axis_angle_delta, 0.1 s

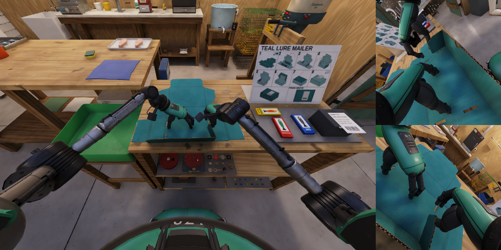R 495 -102 55, 9 1 -100, 98 20 9, 30, tips 15 30 122, 23 74 125, 6 75 124, -10 40 64, -22 39 57. L 504 38 16, 1 -2 -100, -5 100 -2, 94, tips 15 8 124, 23 -101 125, 7 -101 125, -10 -40 66, -21 -39 60. Base. Head 0 46. Camera 115 0 496, 64 0 -77, 0 -100 0

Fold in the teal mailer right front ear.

right position: -0.9 2.4 -0.5; rotation: -0.27 0.96 -0.06 2.2; gripper: 5.8; thumb: 0.0 -2.3 0.3; index: 0.1 0.6 0.0; middle: 0.0 0.6 0.2; ring: 0.0 0.0 0.2; little: 0.0 0.0 0.2
left position: -0.2 0.2 -0.8; rotation: 0.86 0.48 -0.17 1.4; gripper: 9.1; thumb: 0.0 -0.1 0.0; index: 0.0 0.0 0.0; middle: 0.1 0.2 0.1; ring: 0.0 0.0 0.0; little: 0.0 0.0 0.0
base: 0.0 0.0 0.0
